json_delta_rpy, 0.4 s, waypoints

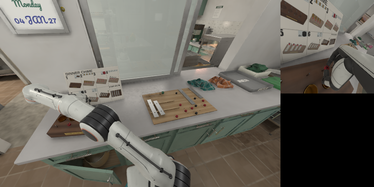R 581 456 1014, 1 -4 -100, 58 -81 4, 6, tips 24 46 154, 26 83 156, 9 63 95, -14 59 84, -31 57 76. Base. Camera 25 141 1563, 75 -17 -64, -21 -98 0

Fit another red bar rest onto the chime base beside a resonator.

{"arm": {"position": {"x": 1.1, "y": 0.3, "z": -3.3}, "rotation": {"roll": 0.6, "pitch": -0.3, "yaw": 0.1}, "grip": 0.01, "thumb": {"thumb_x": 0.0, "thumb_y": 2.1, "thumb_z": -0.4}, "index": {"index_x": 0.6, "index_y": -3.3, "index_z": -1.5}, "middle": {"middle_x": 0.0, "middle_y": 0.0, "middle_z": 1.0}, "ring": {"ring_x": -0.5, "ring_y": -0.7, "ring_z": 0.5}, "little": {"little_x": 0.3, "little_y": 0.0, "little_z": 0.3}}}
